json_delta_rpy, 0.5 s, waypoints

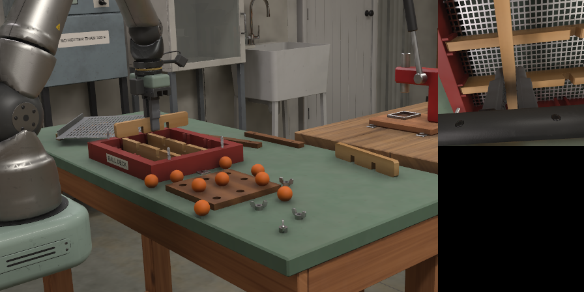R 457 244 78, 0 -1 -100, -2 -100 1, 11. Base. Camera -275 -988 369, 58 78 -24, 79 -61 -5

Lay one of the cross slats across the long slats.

{"arm": {"position": {"x": -1.4, "y": 2.2, "z": -15.4}, "rotation": {"roll": 0.2, "pitch": 0.0, "yaw": 0.2}, "grip": 0.00}}
